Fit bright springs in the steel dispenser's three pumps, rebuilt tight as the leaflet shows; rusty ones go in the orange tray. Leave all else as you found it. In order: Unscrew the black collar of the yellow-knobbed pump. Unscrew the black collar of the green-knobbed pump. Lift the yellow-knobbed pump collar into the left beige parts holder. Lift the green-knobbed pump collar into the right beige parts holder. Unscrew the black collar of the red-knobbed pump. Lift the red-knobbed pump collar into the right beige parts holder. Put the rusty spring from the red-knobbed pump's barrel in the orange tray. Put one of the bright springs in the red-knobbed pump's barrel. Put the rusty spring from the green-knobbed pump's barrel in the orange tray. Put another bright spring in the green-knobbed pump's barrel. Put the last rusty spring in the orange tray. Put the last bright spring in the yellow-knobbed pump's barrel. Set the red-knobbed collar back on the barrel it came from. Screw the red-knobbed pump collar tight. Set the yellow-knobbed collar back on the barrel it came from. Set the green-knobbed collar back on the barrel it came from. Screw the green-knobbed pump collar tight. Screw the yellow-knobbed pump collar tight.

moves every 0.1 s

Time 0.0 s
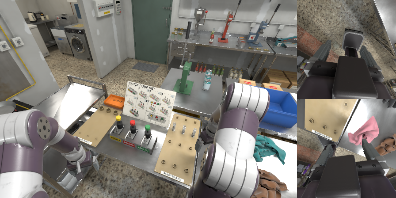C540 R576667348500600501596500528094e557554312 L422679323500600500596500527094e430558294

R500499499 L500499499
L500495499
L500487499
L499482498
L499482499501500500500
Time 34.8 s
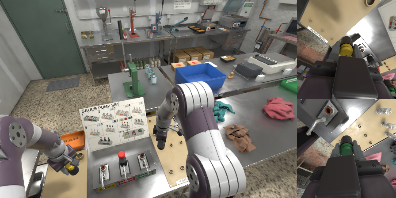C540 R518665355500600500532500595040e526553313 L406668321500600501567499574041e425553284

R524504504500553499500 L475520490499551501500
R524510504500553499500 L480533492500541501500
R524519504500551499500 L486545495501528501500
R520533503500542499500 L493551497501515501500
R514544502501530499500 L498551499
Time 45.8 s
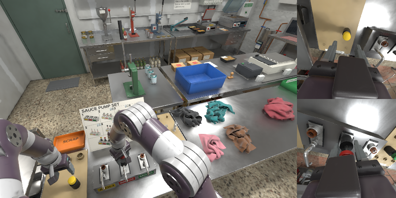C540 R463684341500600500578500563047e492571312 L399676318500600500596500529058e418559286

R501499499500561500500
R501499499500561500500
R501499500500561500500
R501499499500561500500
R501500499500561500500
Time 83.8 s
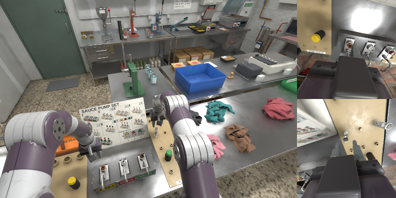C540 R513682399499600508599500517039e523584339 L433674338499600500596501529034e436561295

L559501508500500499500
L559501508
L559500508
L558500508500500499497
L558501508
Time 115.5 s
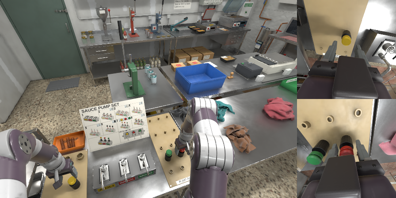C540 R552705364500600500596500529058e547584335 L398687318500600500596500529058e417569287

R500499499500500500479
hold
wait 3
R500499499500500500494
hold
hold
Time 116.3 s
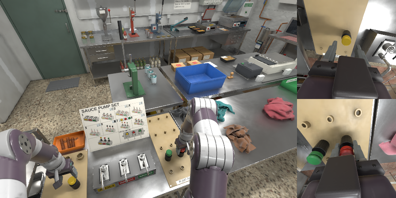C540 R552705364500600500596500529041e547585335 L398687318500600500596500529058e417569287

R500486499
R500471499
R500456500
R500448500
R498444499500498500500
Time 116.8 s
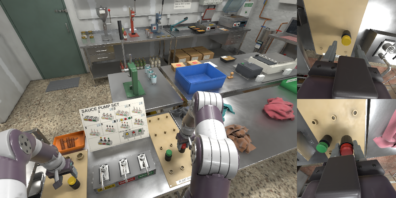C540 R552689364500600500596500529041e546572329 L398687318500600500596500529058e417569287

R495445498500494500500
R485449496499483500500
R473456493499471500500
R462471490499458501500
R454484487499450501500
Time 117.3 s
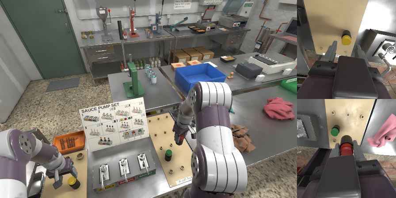C540 R541666361501600500577499564041e538555317 L398687318500600500596500529058e417569288

R450494486499446501500
R450498486500445501500
R450499486500444501500
R451499485500445501500
R450499485500445501500
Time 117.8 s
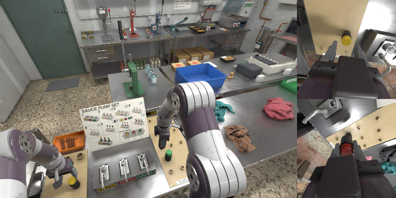C540 R515664354501600500489500599041e525553313 L398687318500600500596500529058e417569287

R450499486499445501500
R450499486499444501500
R450499486499444502500
R450499486500445502500
R450499486500445501500
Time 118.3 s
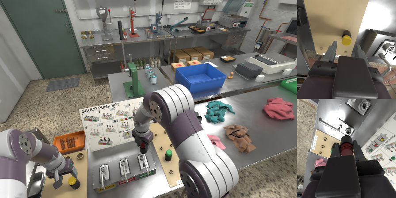C540 R489664348501600500411501545041e511554309 L398687318500600500596500529058e417569287

R451499486500445501500
R451501486499445501500
R454504487499449502500
R461510489499456502500
R477517493500473501500
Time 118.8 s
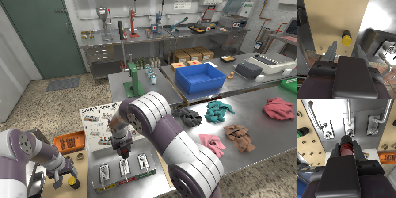C540 R465666341501600500410501456041e498559307 L399687318500600500596500529058e417569288

R491520496500489501500
R499514498
hold
hold
hold
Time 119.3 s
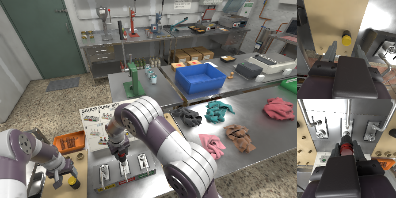C540 R463672341500600500415500448041e495563309 L399687318500600500596500529058e417569287

hold
R501499500
hold
R502499500
hold
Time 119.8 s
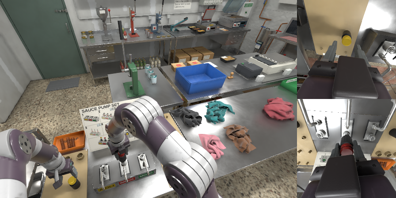C540 R463672341500600500415500448041e495563309 L399687318500600500596500529058e417569288

hold
hold
R501506499
R501513499
R502517499
R502515499
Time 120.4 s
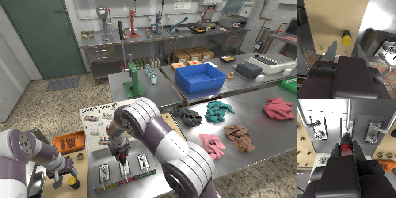C540 R463677341500600500415500448041e494566311 L399687318500600500596500529058e417569288

R502511498
R501507499
R501506499
R501505499
hold
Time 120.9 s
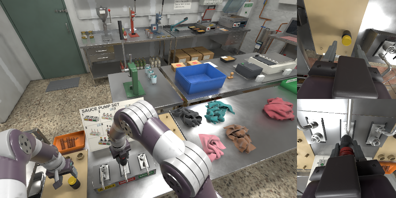C540 R463682341500600500415500448041e492569312 L399687318500600500596500529058e417569288

R501501500
hold
hold
R501503500501500500490
R501507500501504500500
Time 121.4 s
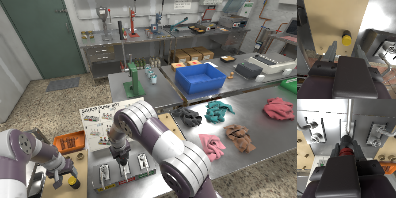C540 R463683341500600500415500448041e492570312 L399687318500600500596500529058e417569288

R501506499501524500500
R502502499500546500500
R502501500500558500500
R502501500500561500500
R502501500500562500500
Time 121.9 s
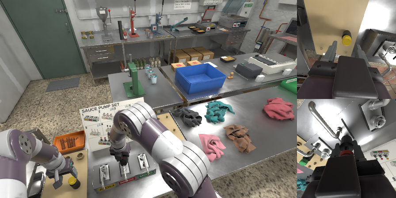C540 R463684341500600500402500522041e492571313 L399687319500600500596500529058e417569288

R502501500500562500500
R502501500500561500500
R502501500501561499500
R502501500501561499500
R502501500500561500500
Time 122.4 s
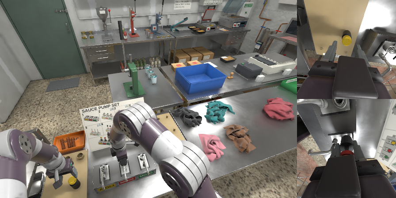C540 R463684341500600500476500597041e492571313 L399687319500600500596500529058e417569288

R502501500500561500500
R502501500501561500500
R502501500501561500500
R502501500501561500500
R502501500501561499500
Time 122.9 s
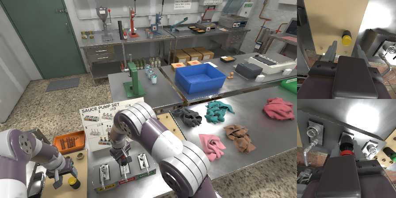C540 R463684341500600500575500566041e492571313 L399687319500600500596500529058e417569288

R502501500501561499500
R502501500501561499500
R502501500501561499500
R502501500501561499500
R502501500501561499500
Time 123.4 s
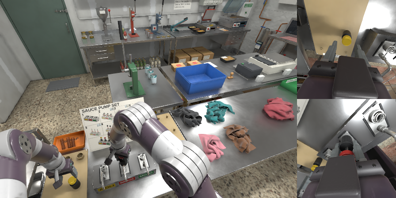C540 R463685341500600500593500463041e492571313 L399687319500600500596500529058e417569288

R502501500500561499500
R502501500500561500500
R502501499501561500500
R502501499501561499500
R502501499500561499500
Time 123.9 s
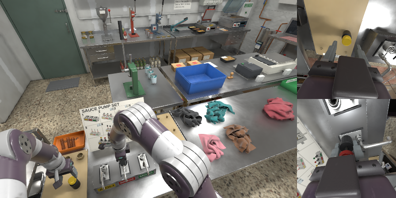C540 R463685341500600501509501400041e492571313 L399687319500600500596500529058e417569288

R502501500500557500510
R502501499500537500506
R502501499500515500500
hold
R501498499500496500500
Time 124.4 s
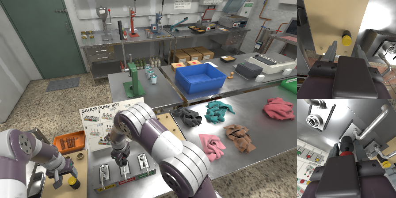C540 R463685341500600500455500410051e492572312 L399687318500600500596500529058e417569287

R501497499500475500500
R501496500500453500500
R501495500499442500500
R501495500499440500500
R501496499499440500500
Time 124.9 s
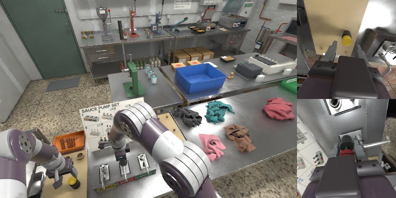C540 R463684341500600500531500405047e492571312 L399687318500600500596500529058e417569288

R501498499500440500500
R501499499500440501500
R501499499499439501500
R502499499499439500500
R501499500500440500500
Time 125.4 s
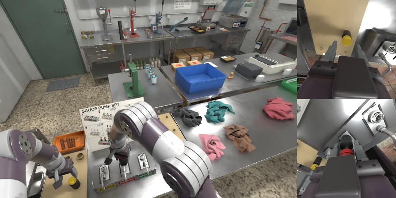C540 R463683341500600500599500485047e492570312 L399687318500600500596500529058e417569288

R501499499500440500500
R501499499500440500500
R501499499500440500500
R501499500499439500500
R501499499499439500500
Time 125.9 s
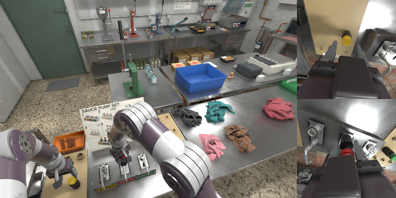C540 R463683341500600500558500581047e492570312 L399687318500600500596500529058e417569288

R502499499500440500500
R501499499500440501500
R501499500500440501500
R501499500500439500500
R501499499500439500500
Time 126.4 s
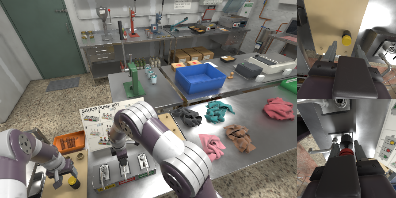C540 R463683341500600500454500589047e492570312 L399687318500600500596500529058e417569288

R501499499500440500500
R501499499500440500500
R501501499500440500500
R501502500500440501500
R502503500499440501500
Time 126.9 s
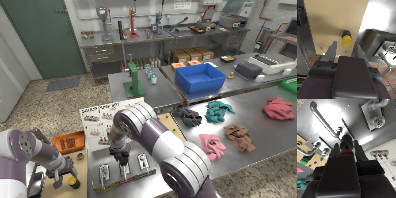C540 R463684341500600500400500499047e492570312 L399687318500600500596500529058e417569288

R502503499500443500486
R501502499500464500500
R501501499500486500500
hold
hold
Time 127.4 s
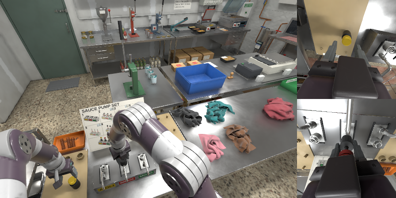C540 R463684341501600501415501447041e492571312 L398687318500600500596500529058e417569288

hold
R502501499500525501500
R502501499500550501500
R502501499500561500500
R501501499500562500500
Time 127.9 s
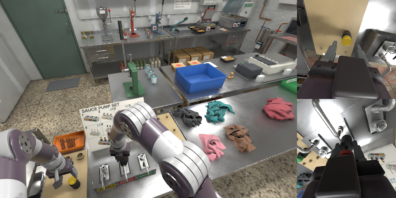C540 R463684341501600500401501511041e492571312 L399687318500600500596500529058e417569288

R501501499501562500500
R501501499501562500500
R501501499501561501500
R501501499501561501500
R501501499501562500500
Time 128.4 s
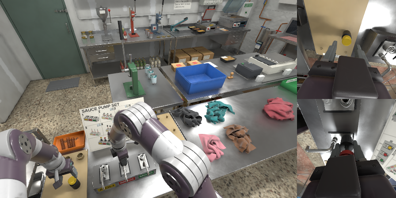C540 R463685341500600499464501593041e492571313 L399687318500600500596500529058e417569288

R501500499501562500500
R501500499501562500500
R501501500501562500500
R501501500501561500500
R501501500501561499500
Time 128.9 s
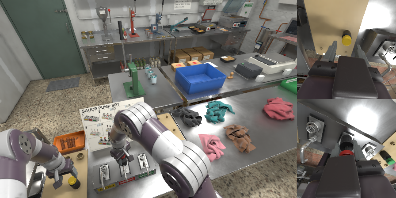C540 R463685341500600499568501573041e492571313 L398687319500600500596500529058e417569288

R501501500501561499500
R502501500501560499500
R502501500501560499500
R502501500501561499500
R502501500501561499500
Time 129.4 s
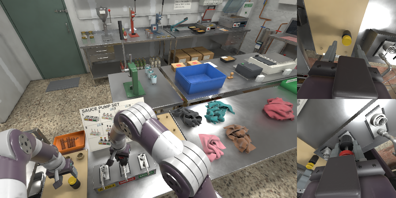C540 R463685341499600500596501473041e492571313 L399687319500600500596500529058e417569288

R502501500500561499500
R503501500500561499500
R503501500500561499500
R502501499500561499500
R503501499500561499500
